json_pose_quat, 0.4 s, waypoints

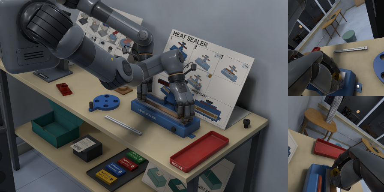R 593 -116 73, 0 -1 -100, -9 -100 1, 17, tips 16 30 123, 25 65 124, 6 62 124, -13 41 62. L 508 101 73, 1 0 -100, 38 92 1, 17, tips 17 -30 123, 25 -64 124, 6 -64 124, -13 -40 61. Base. Camera -171 -1378 1001, 37 79 -50, 91 -41 2
{"right": {"position": [0.593, -0.116, 0.073], "rotation": [0.003, 0.999, -0.047, 0.000], "gripper": 0.017, "thumb": [0.016, 0.030, 0.123], "index": [0.025, 0.065, 0.124], "middle": [0.006, 0.062, 0.124], "ring": [-0.013, 0.041, 0.062]}, "left": {"position": [0.508, 0.101, 0.073], "rotation": [0.002, 0.196, 0.981, 0.003], "gripper": 0.017, "thumb": [0.017, -0.030, 0.123], "index": [0.025, -0.064, 0.124], "middle": [0.006, -0.064, 0.124], "ring": [-0.013, -0.040, 0.061]}, "base": [0.000, 0.000, 0.000]}

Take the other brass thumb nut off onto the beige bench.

{"right": {"position": [0.593, -0.118, 0.072], "rotation": [0.002, 0.964, 0.265, -0.001], "gripper": 0.002, "thumb": [0.019, 0.051, 0.117], "index": [0.024, 0.055, 0.121], "middle": [0.006, 0.054, 0.120], "ring": [-0.013, 0.041, 0.058]}, "left": {"position": [0.508, 0.100, 0.073], "rotation": [0.003, -0.114, 0.993, -0.001], "gripper": 0.002, "thumb": [0.019, -0.049, 0.117], "index": [0.025, -0.057, 0.122], "middle": [0.006, -0.056, 0.121], "ring": [-0.013, -0.041, 0.058]}, "base": [0.000, 0.000, -0.001]}
